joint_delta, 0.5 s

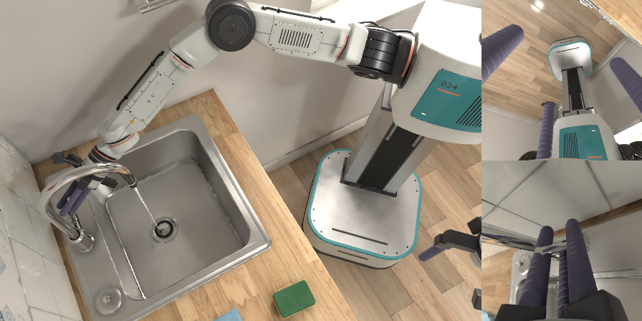R joints 145 63 -24 67 95 -18 -131, 618 -897 284, 80 -38 -47, -40 -91 6, 20. L joints 151 4 44 81 6 -96 72, 565 -20 532, 0 0 -100, 0 -100 0, 116. Torso joints 785. Camera 841 -357 1276, -44 -13 -89, -29 96 0

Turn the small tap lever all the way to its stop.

R551546489560819417129480 L500501499500499500499500
